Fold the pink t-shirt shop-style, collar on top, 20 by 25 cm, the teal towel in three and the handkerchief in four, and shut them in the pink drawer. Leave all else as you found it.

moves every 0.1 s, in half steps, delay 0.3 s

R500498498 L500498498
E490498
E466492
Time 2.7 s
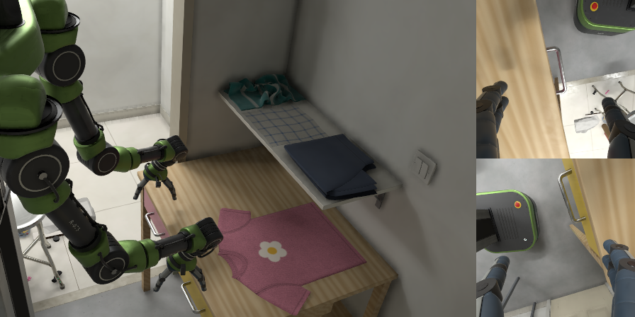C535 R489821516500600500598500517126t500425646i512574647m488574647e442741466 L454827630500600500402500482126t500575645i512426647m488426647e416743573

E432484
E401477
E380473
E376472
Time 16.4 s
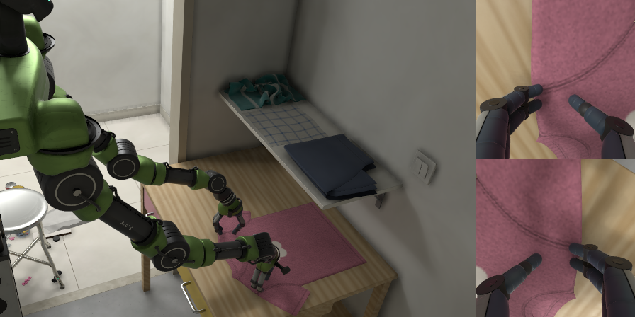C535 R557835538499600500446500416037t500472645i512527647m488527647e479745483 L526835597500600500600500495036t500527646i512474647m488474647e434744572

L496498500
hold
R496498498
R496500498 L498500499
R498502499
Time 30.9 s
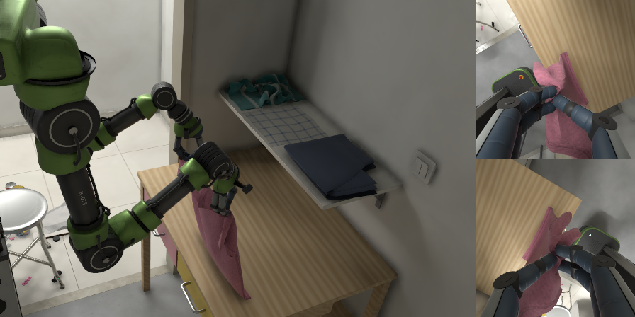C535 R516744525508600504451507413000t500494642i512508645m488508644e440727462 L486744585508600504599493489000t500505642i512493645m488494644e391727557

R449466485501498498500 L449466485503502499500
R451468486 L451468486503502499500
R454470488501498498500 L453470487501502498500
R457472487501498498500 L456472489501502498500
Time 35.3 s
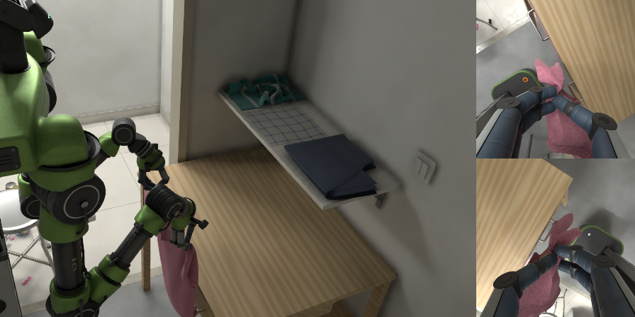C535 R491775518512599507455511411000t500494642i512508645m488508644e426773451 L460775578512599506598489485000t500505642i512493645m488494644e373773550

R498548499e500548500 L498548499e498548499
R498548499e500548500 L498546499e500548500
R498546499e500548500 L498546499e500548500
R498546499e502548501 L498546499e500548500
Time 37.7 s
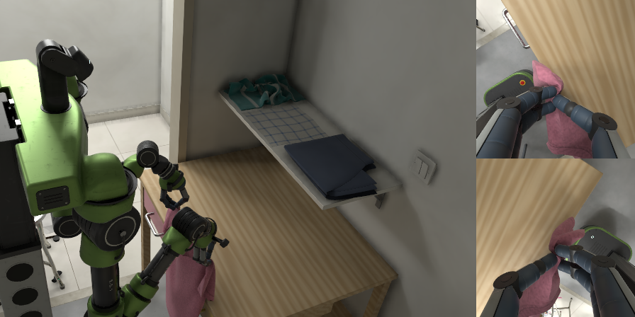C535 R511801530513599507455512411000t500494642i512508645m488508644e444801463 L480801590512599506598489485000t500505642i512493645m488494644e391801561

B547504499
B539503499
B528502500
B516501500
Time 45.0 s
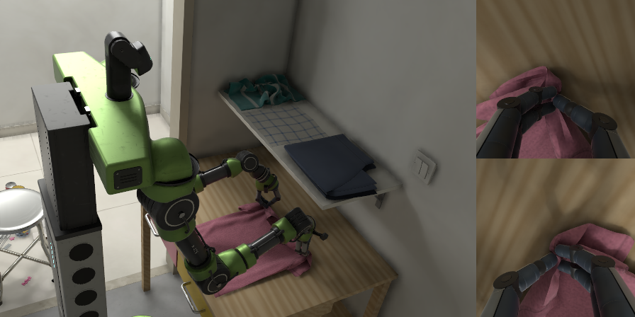C535 R598833577518598509456517412000t500494642i512508645m488508644e509794507 L567833637518598509597483484000t500505642i512493645m488494644e461794599

hold
hold
L500500500
hold
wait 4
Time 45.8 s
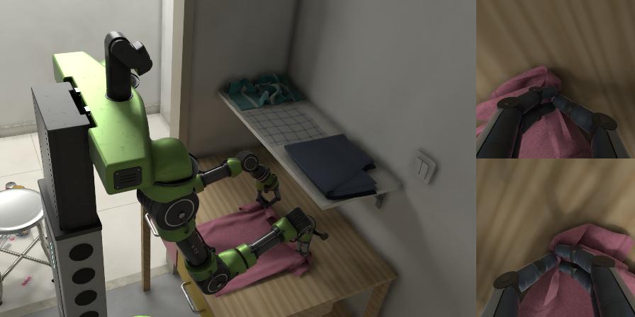C535 R598832577519598509456517412000t500494642i512508645m488508644e509794507 L567833638519598509597483484000t500505642i512493645m488494644e462794599

hold
R500504500 L500504500
R500508500 L500508500
R502510501 L503510499
R502508501 L502508501
R502506501 L502506501
R502504501t500514493i500489495m500489495 L502504501
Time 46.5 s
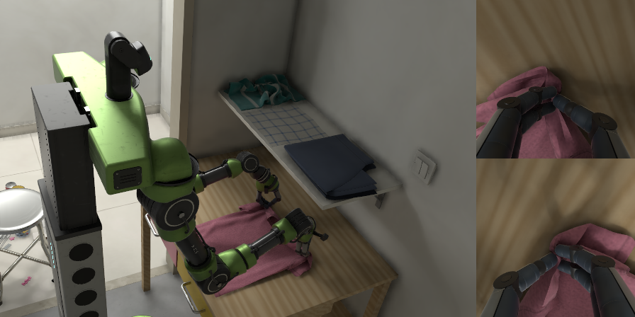C535 R598834577519598509456517412000t500494642i512508645m488508644e509794507 L567834638519598509597483484000t500505642i512493645m488494644e462794599

R502502501t500510496i500492497m500492497 L504502502t500490496i500510496m500508497
R504500502t500508497i500493498m500493498 L504500502t500502501i500499500m500498501
Rt500504499i500496499m500496499 L504498502t500509503i500493501m500492502
R504498502t500496501i500503500m500503500 L504498502t500512503i500492501m500490502
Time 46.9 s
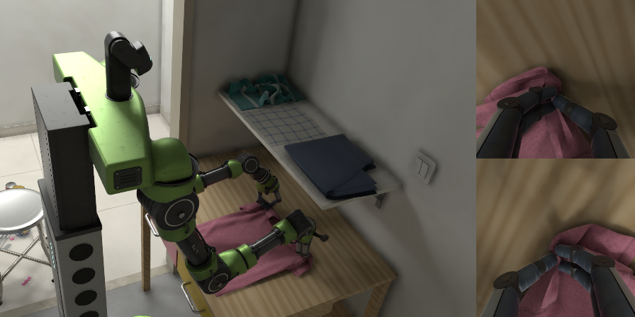C535 R598835577519598509456517412000t500494642i512508645m488508644e510793507 L568835638519598509597483484000t500505642i512493645m488494644e462794599

R504498502t500489502i500508501m500509501 L504498502t500514503i500490502m500489502
R505498503t500490503i500507501m500507502 L504498502t500507501i500494501m500494501
R504498502t500488502i500510501m500511502 L504498502t500506500i500493500m500494500
R505498503t500494501i500506501m500505501 L504498502t500503500
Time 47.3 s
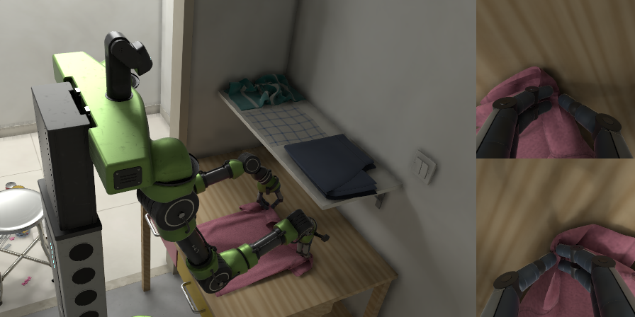C535 R599835578519598509456517412001t500492643i512510645m488509645e510793508 L569835638519598509597483484011t500514645i512487646m488487646e463793600

R505498503t500492500i500508500m500508500 L504498502t500505500i500494500m500494500
R505498503t500497500i500504500m500503500 L505498503
R505496503t500493500i500507500m500508500 L505498503t500506500i500494500m500493500
R506496501t500497500i500504500m500504500 L507496504t500504500m500496500
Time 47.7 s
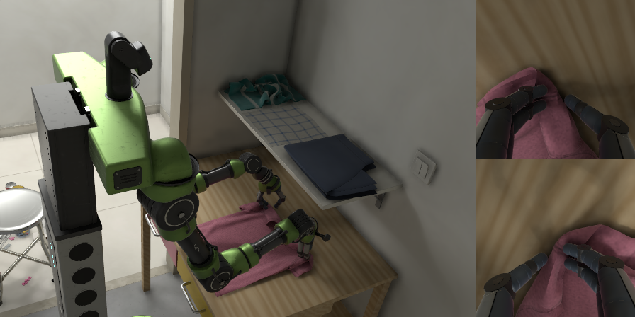C535 R600835578519598509456517412023t500479646i512519647m488519647e511792508 L570835639519598509597483484025t500522645i512480646m488480646e464793600

R506496501t500493500i500508500m500508500 L507496504t500506500i500493500m500493500
R505498503 L505496503t500505500
Ri500504500
Rt500498500 L500498500
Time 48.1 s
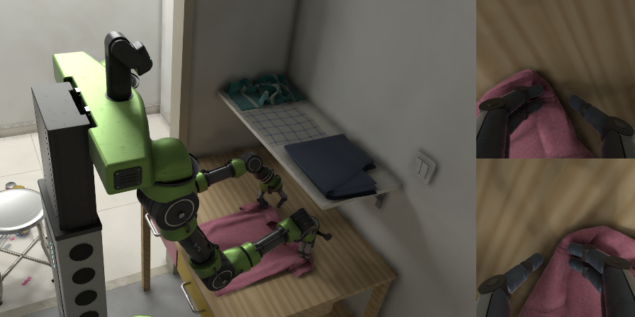C535 R602835579519598510456517412035t500473646i512525647m488526647e513792509 L571835640519598509597483484036t500527645i512474646m488474647e465792601

hold
hold
R497484496503500495500 L496486498503500495500
R496472495505500491500 L495472497505500491500
R491466495505500489500 L492466494505500489500
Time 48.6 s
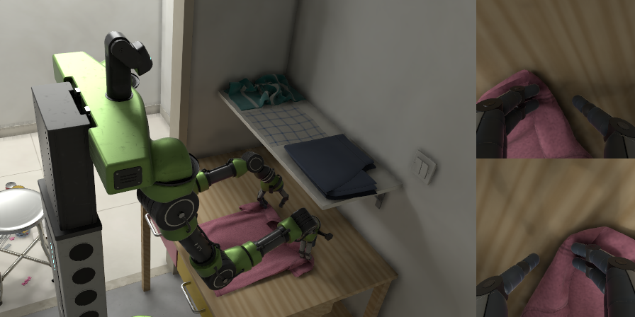C535 R602835580519598509456517412045t500469646i512530647m488530647e513791510 L572835640519598509597483484045t500532645i512470646m488470647e466792601

R488470494505500489500t500501500m500499500 L490468493506500488500
R485478495505500489500t500505499i500497499m500496499 L487478491505500489500t500496500i500502500m500503500
R483486494505500491500t500504500i500497500m500496500 L485486490505500491500t500497500i500503500
R478492495t500505500i500495500m500495500 L483490485t500495500i500504500m500505500
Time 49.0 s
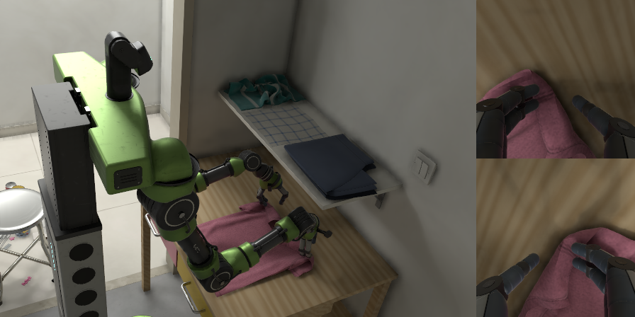C535 R602830579524596512457521412045t500469646i512530647m488531647e511793508 L571830640524596512596478483045t500532645i512469646m488470647e464793600

R471494496502500496500t500504500m500495500 L478494477t500495500i500504500m500505500
R461496498t500505500i500496500m500495500 L475496469501500498500t500495500i500504500m500505500
R453496499t500505500i500492500m500495500 L473498461t500495500i500508500m500505500
R448496500501500498500t500505500i500496500m500495500 L471496456501500498500t500495500i500510500m500505500
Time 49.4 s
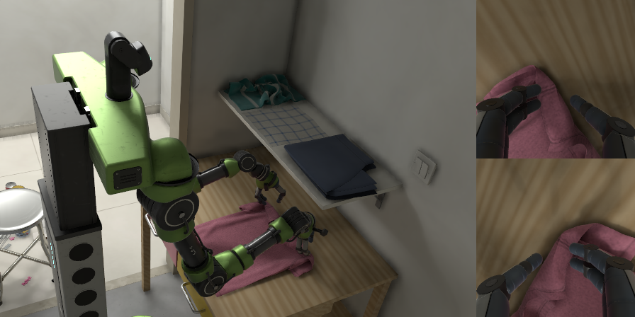C535 R599828578528595514458526413036t500473645i512526646m488526647e507795506 L569828638528595514595474482038t500528645i512472646m488473647e459795598

R446496500t500505500i500493500m500492500 L470496453501500498500t500492500i500507500m500508500
R447498502501500498500t500505500m500495500 L471498456t500495500i500504500m500505500
R450498501t500505500i500496500m500495500 L473498457501500498500t500495500i500504500m500505500
R455498504501500498500t500505500i500496500m500495500 L477498461501500498500t500495500i500504500m500505500
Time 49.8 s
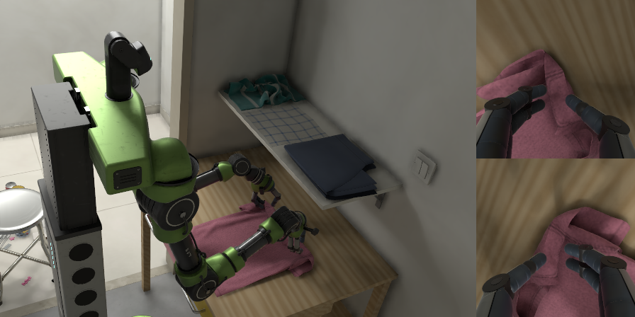C535 R590827578529594515458527413024t500479645i512520646m488520647e501797503 L564828631529595514595473482024t500521645i512481646m488479647e453797594

R461500502t500505500i500496500m500495500 L480498465501500498500t500495500i500504500m500505500
R467502503t500505500i500496500m500495500 L484500469t500495500i500504500m500505500
R471506503t500505500i500496500m500495500 L486506475t500495500i500504500m500505500
R476510503t500505500i500496500m500495500 L489512477t500495500i500504500m500505500
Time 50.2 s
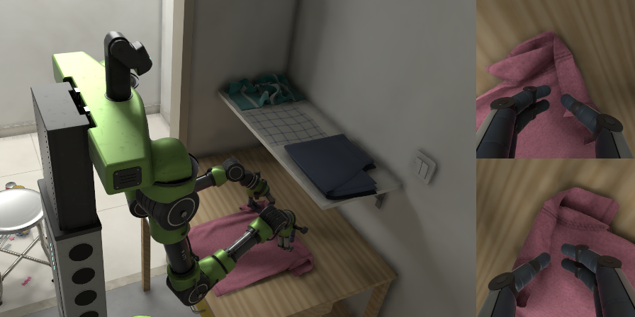C535 R582827579530594515459527413012t500485645i512515646m488514647e495799500 L559827623530594515594472482012t500515645i512485646m488486647e447799590

R476516503t500505500i500496500m500495500 L489516478t500495500i500504500m500505500
R478518504t500504500i500495500m500495500 L489520481t500496500i500504500m500505500
R480520503t500503500i500495500 L491520482i500505500m500504500
R486520502i500495500 L494520486t500499500i500502500m500501500
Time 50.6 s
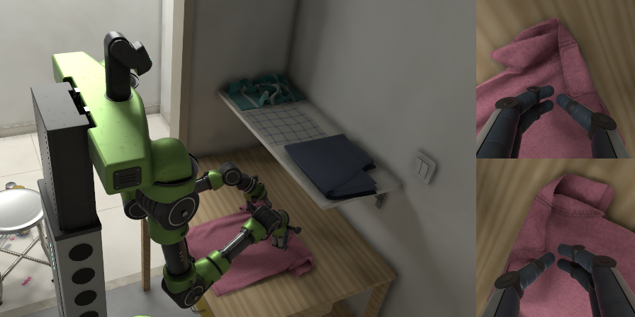C535 R577829579530594515459527413001t500491645i512511646m488508647e492800498 L557829619531594515594472482001t500509645i512490646m488491647e443800588

R490518502t500506498i500496499m500495498 L497518489t500493497i500504498m500505498
R499514506t500512494i500493496m500490495 L505514496t500485492i500510495m500512494
R508510511t500514492i500491495m500489494 L513510500t500478487i500516492m500518491
R518508514t500510495i500493497m500491496 L521506506t500485492i500511495m500513494
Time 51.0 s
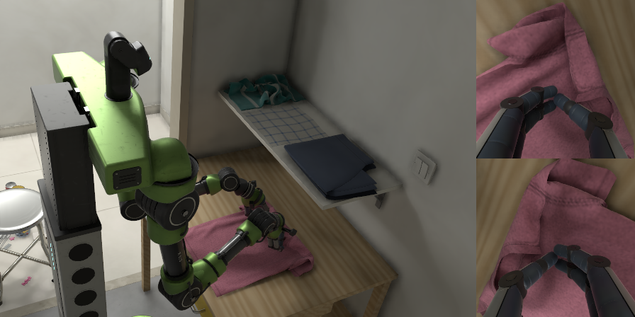C535 R574832580530594515459527413000t500494646i512506647m488505647e489800496 L556833616531594515594472482000t500506646i512494646m488495647e440800587

R524506515t500507496i500495498m500493497 L526506511t500493497i500505498m500507497
R529502515t500501500i500499500m500498499 L529502515t500501500i500499500m500501499
R529500515t500499500i500501500m500499500 L529500515t500502501i500498501m500499500
R529498515 L529498515t500501500m500501500
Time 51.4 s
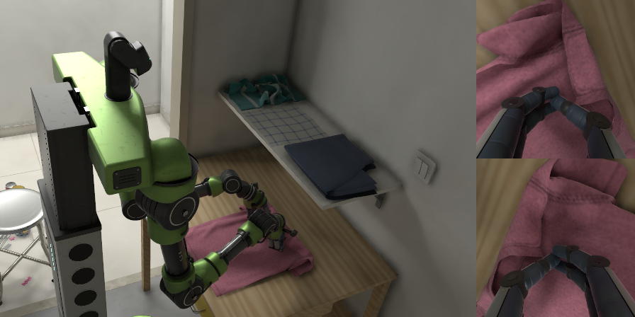C535 R576835582530594515459527413000t500498644i512504646m488503646e491800497 L559835616530594515594472482000t500501643i512496645m488497646e442800588

R530496515t500501499 L530498515m500501500
R531498514i500499500 L529498517t500496498i500503499m500504498
R533498515 L531498518t500487493i500510495m500511494
R533498515t500502500m500497499 L531496518t500480487i500516491m500517490
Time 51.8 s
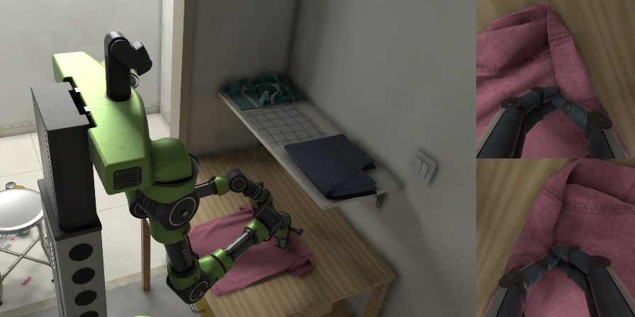C535 R581835585530594515459527413000t500496644i512505646m488504647e495799501 L564835619530594515594472482000t500503644i512494646m488496647e447799589

R533498515t500510496i500493497m500491496 L532496516t500480488i500516492m500517491
R533496515t500519490i500486493m500484492 L533496519
R533498515t500522487i500484491m500481490 L531498518t500483490
R535496515m500482490 L531498518
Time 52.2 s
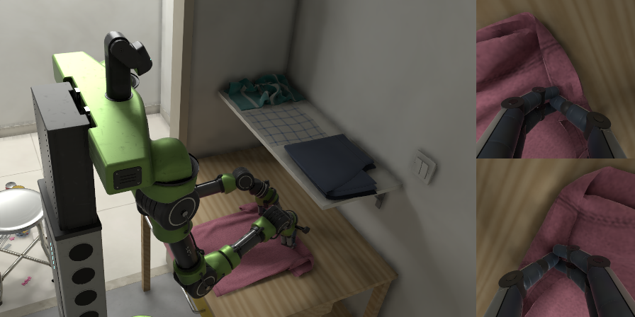C535 R587835588530594515459527413000t500496645i512505646m488504647e500797505 L570835622530594515594472482000t500500642i512497645m488498645e453797591

R534498513 L531498518
R534496513501500498500 L531498518
R533498515 L531496518
R531498514 L529498517
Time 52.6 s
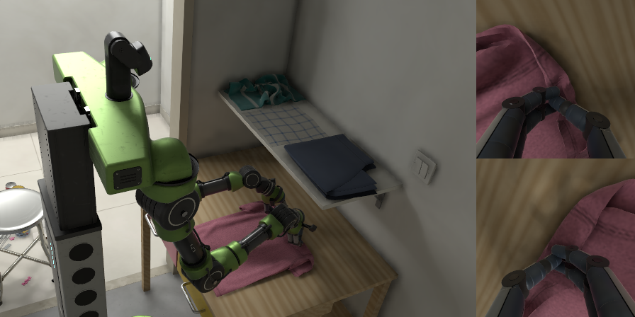C535 R594835591530594515459527413000t500500643i512503645m488502646e505794509 L576835626530594515594472482000t500499642i512497645m488498645e460795594

R531496514 L529496517
R530496511 L527498518
R532496512 L527496518
R530498511 L527496518
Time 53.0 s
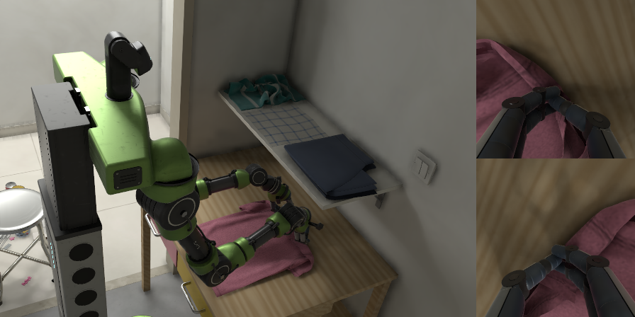C535 R600835594531594516459528413000t500500643i512503645m488502646e510792513 L582835629530594515594472482000t500499642i512497645m488498645e466793596

R530496511 L527496518
R531496509 L527496518
R531496509t500509495i500493497m500491496 L527496518
R531496509t500505497i500496498m500494497 L527496518
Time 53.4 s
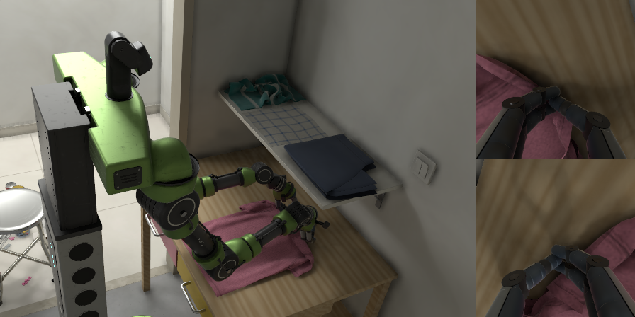C535 R606835596531594516459528413000t500500643i512503645m488502646e515789516 L587835633530594515594472482000t500499642i512497645m488498645e471790599

R529496508t500501498i500499499m500497498 L526496520
R529496508t500499500i500501500m500500499 L524496519
R528496507t500498500i500502501m500501500 L522494518
R518496505 L514496512
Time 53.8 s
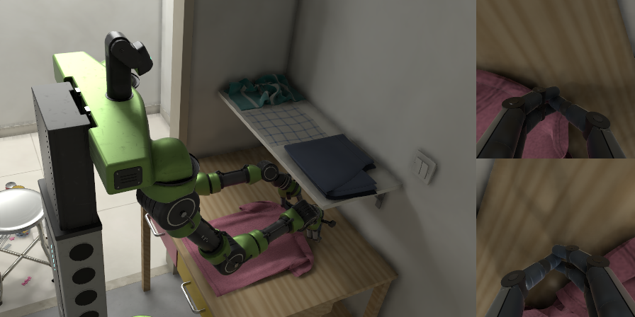C535 R612834598531594516459528413000t500499644i512504645m488502646e520785519 L593835636530594515594472482000t500499642i512497645m488498645e477786601

R508496502
Lt500486492i500512494m500514493
Lt500492495i500507496m500509496
Lt500498499i500502499m500504499
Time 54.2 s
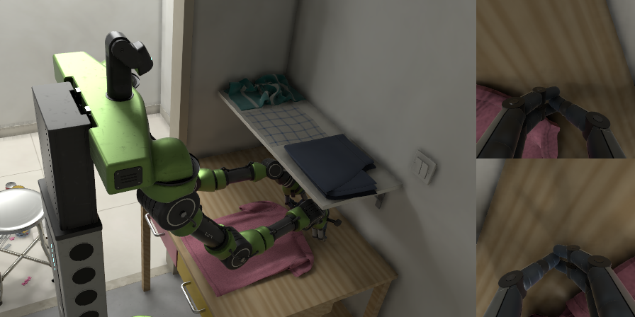C535 R617834599531594516459528413000t500497644i512505646m488504646e524781522 L597834640530594515594472482000t500499642i512497645m488498645e481782604

R496496498 L496498503t500504501i500497501m500499500
R490484497503500495500 L486496522502500496500m500499500
R485470495505500489500i500499500 L472494546505502496500
R475464492507500486500 L460492561505502494500
R470466489508500484500 L457490563505502491500
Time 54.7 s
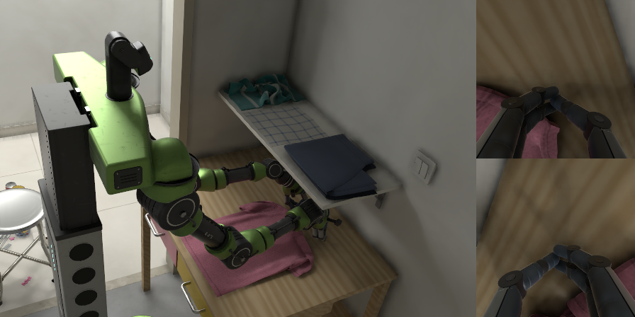C535 R617834599531594516459528413000t500496644i512506646m488504646e524781522 L597834640531594515594472482000t500502643i512496645m488497646e482782604

R463476488506500488500 L458490560505502491500
R457486487 L460492556505502491500
R446492483500500500500 L463490551505502494500
R436496481497500505500t500499500 L461492545505502494500
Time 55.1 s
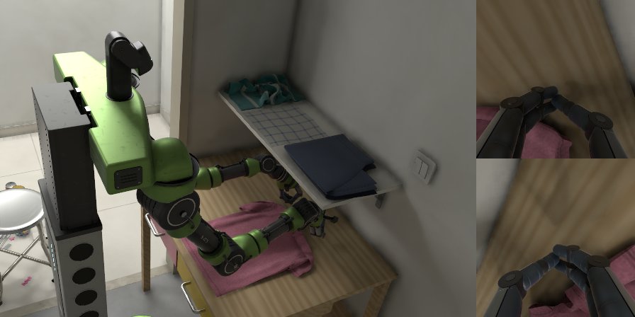C535 R614828598538591519461534414000t500496644i512505646m488504646e518786518 L591833649534592517593469480000t500503643i512495646m488496646e477785606

R427496476496500507500 L464492540505502494500
R422496476495500509500 L466492532505502494500t500501500m500499500
R426498478495500509500 L467492526t500504501i500498501m500497501
R434500480495500509500 L467492521t500508502i500495501m500493501
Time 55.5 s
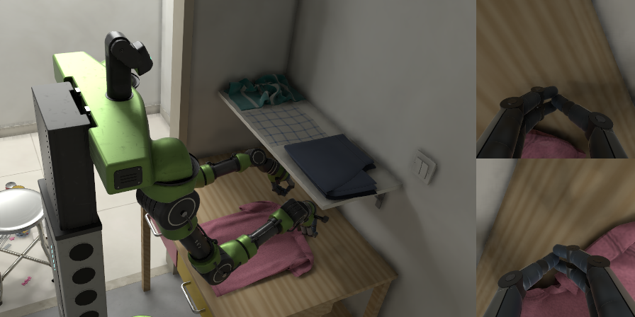C535 R605827596539590520462536415000t500496644i512505646m488504646e510791513 L584832659539590520591465478000t500503643i512495646m488496646e471787609

R445506485495500511500 L461492514500502500500t500512502i500493501m500490501
R455514491494500512500 L457494509t500509501
R463524493494500512500 L452492507502502501500t500507500i500495500m500494500
R468530493494500512500 L447492502501502503500t500505500i500495500m500495500
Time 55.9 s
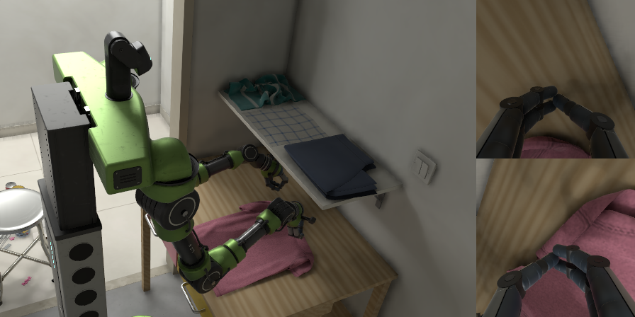C535 R591826592535592518460532414000t500496643i512505646m488503646e503795508 L578830665541588521590463477000t500506644i512493646m488494646e467789609

R473532495494500512500 L444492500501502503500
R481530497494500512500 L443494498t500504500i500495500m500496500
R494522504495500509500 L442494495502502501500
R505514507 L442494495501504503500t500503501i500496500m500497500
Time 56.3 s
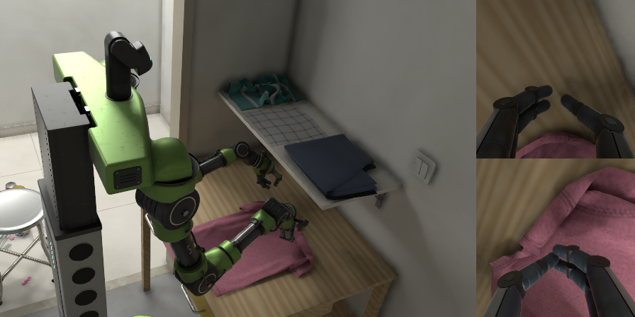C535 R584830590528595514458525413000t500496643i512505646m488503646e500796507 L570829666541589521590464475014t500517645i512486647m488485647e461792608

R517508511 L443494493t500501501
R523504512 L447492493t500503501i500496500m500497500
R525502513 L450494492499502502500t500502500
R525500513 L454494492t500503500i500496500m500496500
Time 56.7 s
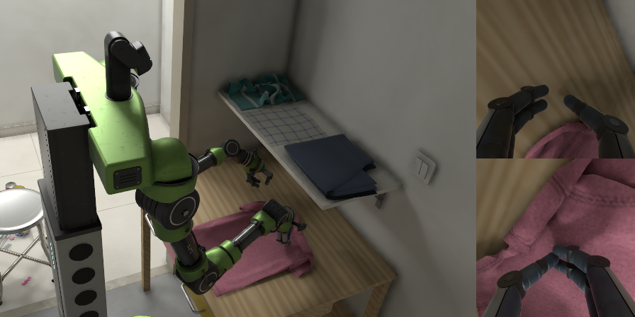C535 R582835591522597511457520412000t500496643i512505646m488503646e501796508 L559828666541589521590465474022t500520645i512482647m488481647e454795604

R526498511 L461496493501502503500t500503500
R528498512 L468496493t500503500i500497500m500496500
R529498513 L476496494501502503500t500503500i500497500m500497500
R530498511t500505498i500497498m500497498 L482498495
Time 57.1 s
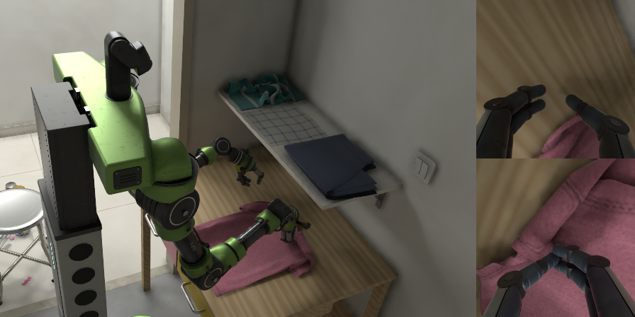C535 R586836593522597511457520412000t500496643i512505646m488503646e505794511 L550827665540589520590466473028t500523646i512478647m488478647e448797601

R530498511t500513494i500490495m500489495 L490498497500502500500
R530498511t500521488i500484491m500483491 L496498498500502500500
R529498513
R529496513
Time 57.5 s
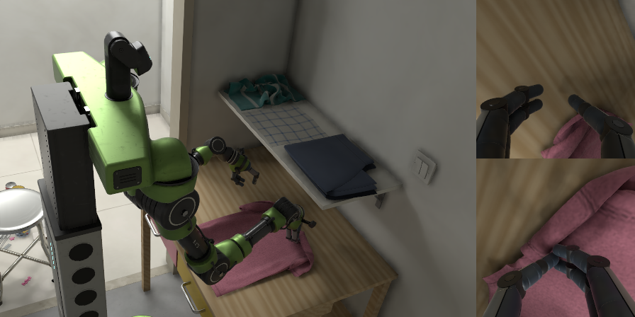C535 R592836596522597511457520412000t500496643i512504646m488503646e509791514 L545827664539590520590467471035t500527646i512474647m488475647e445798600

R530496511i500486493
R530496511t500517490m500484492
R530498511
R532496512504500497500
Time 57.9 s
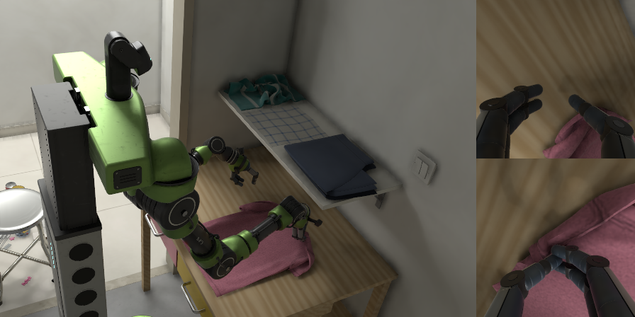C535 R597836598522597511457520412000t500500642i512503645m488501645e514788518 L545827664539590520590467471036t500527646i512474647m488474647e445798600

R535496511
R537496512503500495500
R538496513m500484491
R537496512502500496500
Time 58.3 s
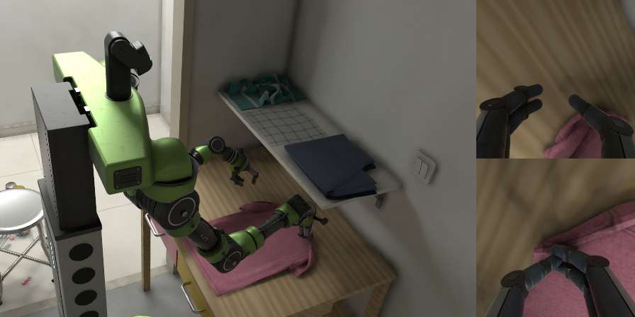C535 R603836601522597511457520412000t500501642i512503645m488501645e519785521 L545827664539590520590467471036t500527646i512474647m488474647e445798600

R536494509503500495500
R531494505
R523492498503500495500
R519492494503500495500
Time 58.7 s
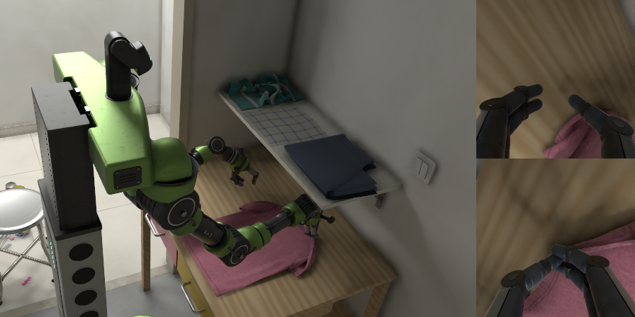C535 R611835603524596513457522412000t500501642i512503645m488501645e524780524 L545827664539590520590467471036t500527646i512474647m488474647e445798600

R514492480504498493500
R515490467505498491500
R518488446506498488500
R522486430506498488500
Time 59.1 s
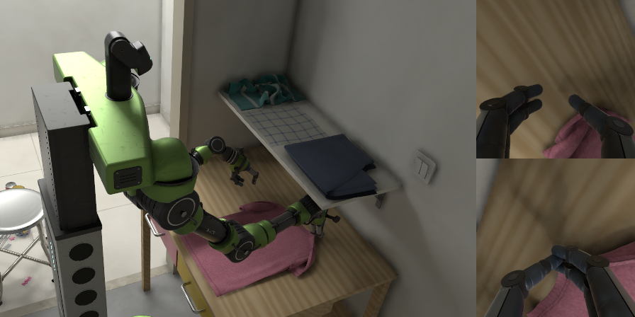C535 R616834604527595514458525413000t500501642i512503645m488501645e527778525 L545827664539590520590467471036t500527646i512474647m488474647e445798600

R526486419505498487500t500515492i500487494m500486493
R526484414505498487500t500508495i500493496m500492495
R524486418505496487500t500502499i500498499m500497499
R518488424506496488500t500498500i500501500m500500499
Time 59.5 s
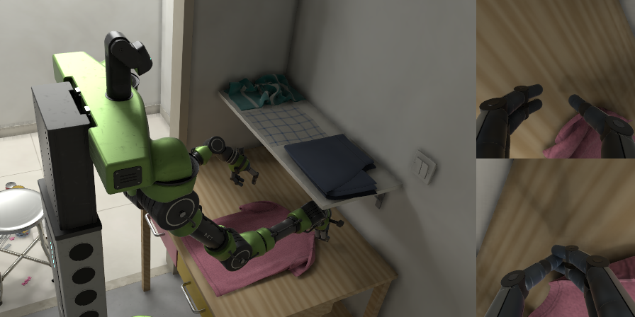C535 R619833596533593517461530413000t500501642i512503645m488501645e524782519 L545827664539590520590467471036t500527646i512474647m488474647e445798600

R511490434t500496501i500502501m500502500
R504492439499498497500t500492501i500505501m500506500
R500492444t500487502i500510501m500511501
R493492443497498501500t500490502i500507501m500509502
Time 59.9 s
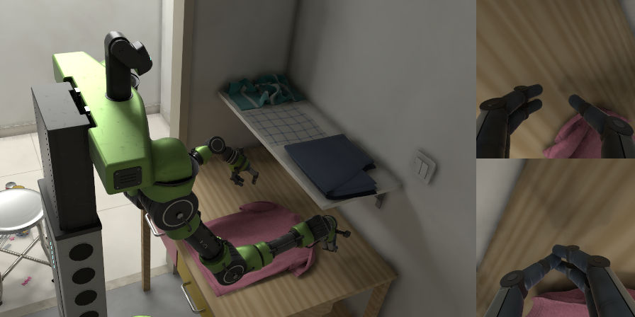C535 R624830581540589521466536413000t500498643i512504645m488503646e521788510 L545827664539590520590467471036t500527646i512474647m488474647e445798600

R487492442t500490501i500508501m500510501
R483492442497496501500i500505500
R476494441t500494500i500506500m500506500
R472494441497496501500t500496500i500505500m500504500
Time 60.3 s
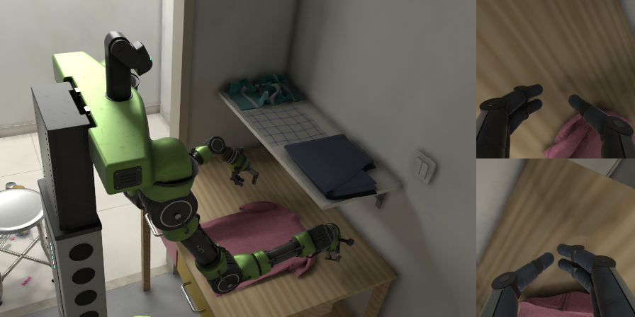C535 R625829570541589521467536413007t500487645i512512647m488511647e518790505 L545827664539590520590467471036t500527646i512474647m488474647e445798600

R467494441t500495500i500505500m500505500
R463494441497498501500i500505500m500504500
R458494442497498501500t500496501i500504500m500504500
R452496444497496501500t500496501i500504500m500504500
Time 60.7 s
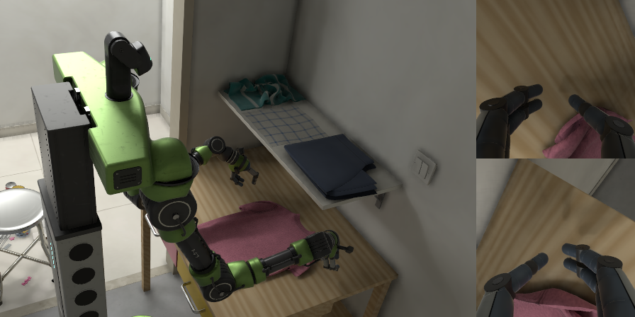C535 R621828560540589521469535412021t500480645i512518647m488518647e513794500 L545827664539590520590467471036t500527646i512474647m488474647e445798600

R449498447t500496501i500504500m500504500
R449498451499498502500t500497500
R464498466
hold
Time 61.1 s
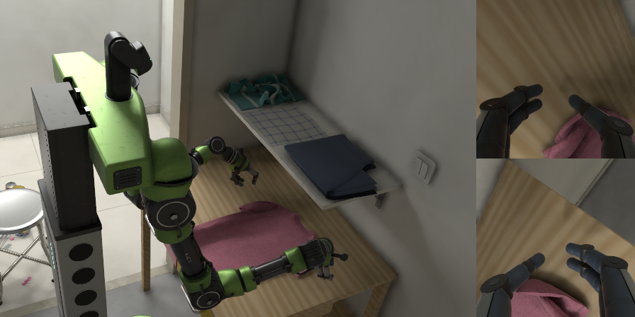C535 R614827549540589521470534411030t500476646i512523647m488523647e505797494 L545827664539590520590467471036t500527646i512474647m488474647e445798600

hold
hold
hold
hold
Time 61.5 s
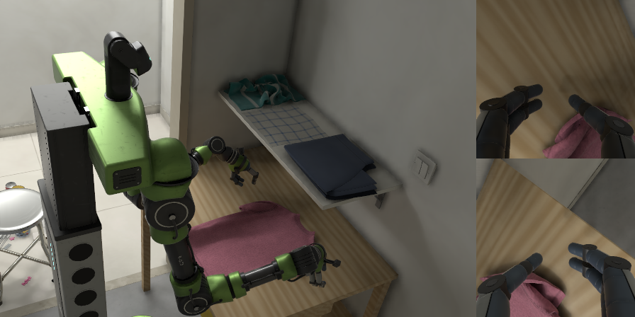C535 R607827542539590521471533410036t500473646i512526647m488526647e498799491 L545827664539590520590467471036t500527646i512474647m488474647e445798600

R487498507498504504500 L501498494504506502500t500499500i500501500m500501500
R477498518498508508500 L505500487508514506500
R469498525498512513500 L506500483512520508500t500495499i500504499m500504499
R466500527497516514500 L507502481511522510500t500498500i500503500m500502500
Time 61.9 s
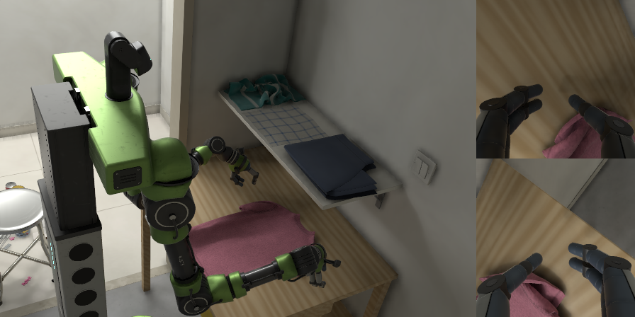C535 R607827542539590520471533410036t500473646i512526647m488526647e498799491 L545827664539590520590467471036t500527646i512474647m488474647e445798600

R466500527497518519500 L508502479512524511500t500496499i500503499m500503499
R465500529497518519500 L509502478514526512500t500499500i500502500m500502500
R468500527497520519500 L509502478514528512500t500497499
R469502525496520521500 L511504479516530513500t500499500i500502500m500502500
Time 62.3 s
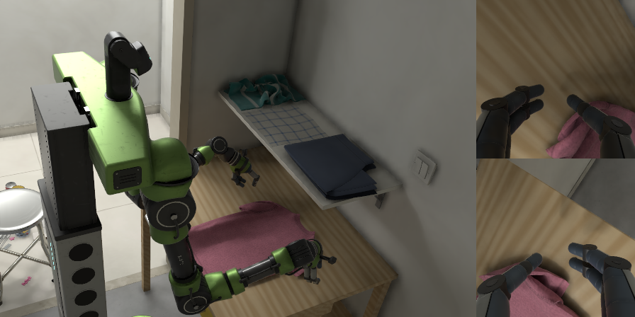C535 R602827546534593517463530412036t500473646i512526647m488526647e497799492 L546827661537590521587473460030t500524645i512476646m488477646e446798600

R475502523496520521500 L511504479515530514500t500497500
R480502521496520521500 L510506476515530514500t500499500i500502500m500502500
R486504518496518521500 L509506478515530514500t500497499i500502499m500503499
R492502516495516518500 L509506478516530513500t500500501i500501500m500501500
